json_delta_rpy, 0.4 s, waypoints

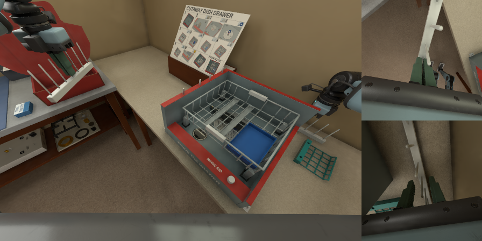R 578 -584 60, 1 0 -100, 66 -75 1, 31. L 602 393 290, 0 1 -100, -1 -100 -1, 3. Base. Camera 200 0 501, 65 0 -76, 0 -100 0

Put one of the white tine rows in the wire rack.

{"right": {"position": {"x": -0.1, "y": 0.0, "z": -19.0}, "rotation": {"roll": -0.1, "pitch": -0.1, "yaw": 0.0}}, "left": {"position": {"x": 0.0, "y": 0.0, "z": 0.2}, "rotation": {"roll": 0.2, "pitch": 0.0, "yaw": 0.5}, "grip": 0.00}, "base": {"forward": 0.6, "left": 0.2, "turn_left": 0.0}}
